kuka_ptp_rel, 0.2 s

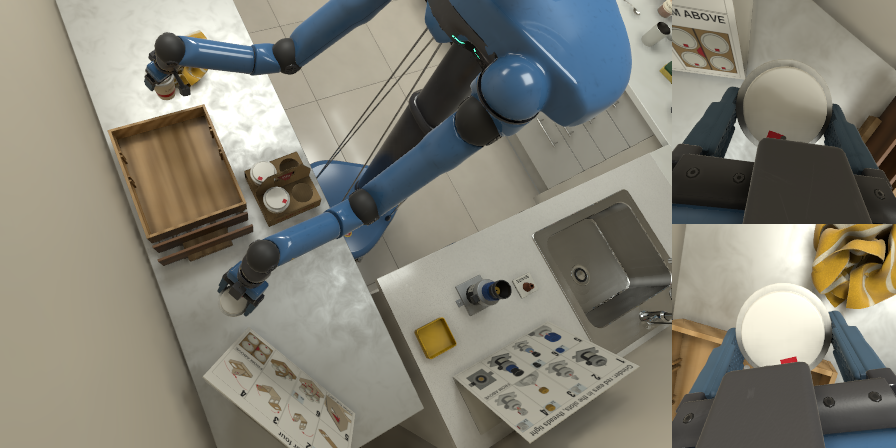R joints 12 35 73 -20 -92 50, 658 -412 1051, 18 -38 -91, -91 -42 0, 83. L joints 6 33 78 -8 -86 17, 709 311 1068, 41 19 -89, 41 -91 0, 83. Torso joints 807. Base. Camera 700 431 2145, -29 -18 -94, -88 43 19

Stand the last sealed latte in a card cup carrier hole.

R: PTP_REL {A1 -0.28, A2 -2.88, A3 8.93, A4 2.28, A5 -3.41, A6 -8.65}
R: GRIP(78.6)
L: PTP_REL {A1 -0.42, A2 -4.86, A3 11.20, A4 3.51, A5 -5.33, A6 -7.61}
L: GRIP(79.6)
